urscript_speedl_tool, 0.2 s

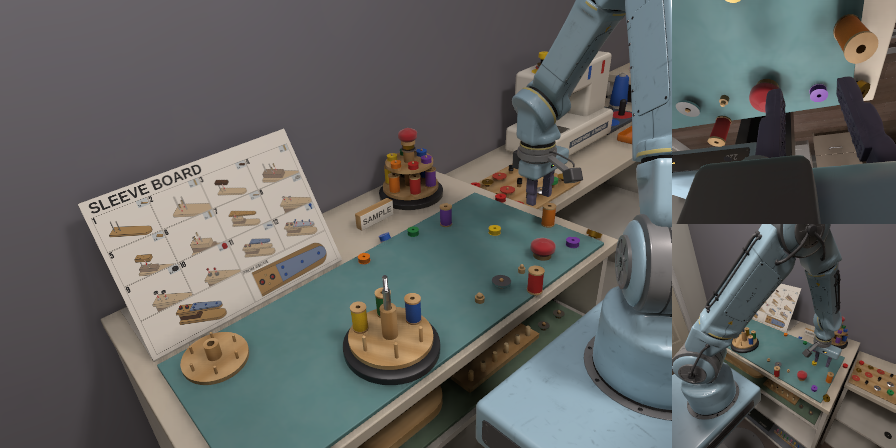R 330 541 932, 0 100 -1, 80 1 60, 39. Camera 645, -6 51 86, 99 12 0

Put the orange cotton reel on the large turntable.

speedl(in_tool([0.019, 0.165, 0.048, 0.00, 0.00, 0.00]), a=5)
rq_move(116)
